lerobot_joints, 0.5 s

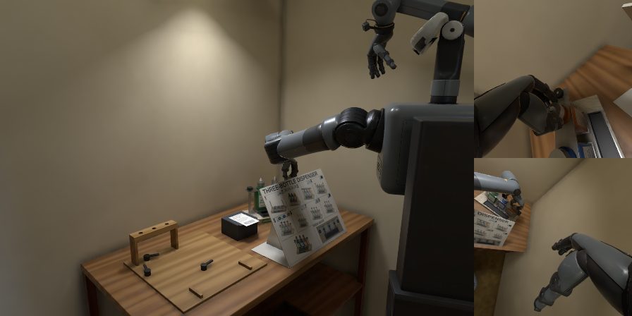R joints 143 30 -81 62 -69 104 -149, 386 117 691, -6 -39 -92, 89 39 -23, 96, tips 17 -13 122, 29 106 123, 6 107 125, -18 107 121. L joints 27 63 -20 72 87 -60 -38, 618 483 185, 0 2 -100, -85 53 1, 28, tips 17 -24 123, 26 -69 124, 6 -68 124, -13 -42 57. Torso joints 791. Base. Camera -967 268 653, 93 29 -23, 29 -96 -1
{"right_j1.pos": 143.0, "right_j2.pos": 30.3, "right_j3.pos": -80.6, "right_j4.pos": 62.4, "right_j5.pos": -69.0, "right_j6.pos": 104.4, "right_j7.pos": -148.7, "right_grip.pos": 100, "right_thumb_x.pos": 16.8, "right_thumb_y.pos": -12.8, "right_thumb_z.pos": 121.9, "right_index_x.pos": 29.1, "right_index_y.pos": 106.0, "right_index_z.pos": 123.5, "right_middle_x.pos": 5.6, "right_middle_y.pos": 107.0, "right_middle_z.pos": 124.6, "right_ring_x.pos": -18.0, "right_ring_y.pos": 106.8, "right_ring_z.pos": 121.1, "left_j1.pos": 27.1, "left_j2.pos": 63.2, "left_j3.pos": -19.8, "left_j4.pos": 71.9, "left_j5.pos": 86.9, "left_j6.pos": -59.9, "left_j7.pos": -37.7, "left_grip.pos": 29, "left_thumb_x.pos": 17.4, "left_thumb_y.pos": -24.3, "left_thumb_z.pos": 123.2, "left_index_x.pos": 25.6, "left_index_y.pos": -69.3, "left_index_z.pos": 124.1, "left_middle_x.pos": 5.6, "left_middle_y.pos": -67.8, "left_middle_z.pos": 123.6, "left_ring_x.pos": -13.5, "left_ring_y.pos": -42.2, "left_ring_z.pos": 56.6, "t1.pos": 791.3, "forward.pos": 0.0, "left.pos": 0.0, "turn_left.pos": 0.0}

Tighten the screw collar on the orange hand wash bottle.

{"right_j1.pos": 143.0, "right_j2.pos": 30.4, "right_j3.pos": -80.6, "right_j4.pos": 62.4, "right_j5.pos": -69.0, "right_j6.pos": 104.4, "right_j7.pos": -148.8, "right_grip.pos": 100, "right_thumb_x.pos": 16.8, "right_thumb_y.pos": -12.7, "right_thumb_z.pos": 121.9, "right_index_x.pos": 29.1, "right_index_y.pos": 105.9, "right_index_z.pos": 123.5, "right_middle_x.pos": 5.6, "right_middle_y.pos": 107.0, "right_middle_z.pos": 124.6, "right_ring_x.pos": -18.0, "right_ring_y.pos": 106.8, "right_ring_z.pos": 121.1, "left_j1.pos": 37.4, "left_j2.pos": 58.2, "left_j3.pos": -20.7, "left_j4.pos": 55.8, "left_j5.pos": 94.2, "left_j6.pos": -74.1, "left_j7.pos": -65.1, "left_grip.pos": 13, "left_thumb_x.pos": 18.4, "left_thumb_y.pos": -39.7, "left_thumb_z.pos": 119.3, "left_index_x.pos": 24.7, "left_index_y.pos": -62.8, "left_index_z.pos": 122.7, "left_middle_x.pos": 5.6, "left_middle_y.pos": -61.3, "left_middle_z.pos": 121.5, "left_ring_x.pos": -13.3, "left_ring_y.pos": -41.5, "left_ring_z.pos": 57.3, "t1.pos": 791.2, "forward.pos": -0.1, "left.pos": 0.0, "turn_left.pos": 0.0}
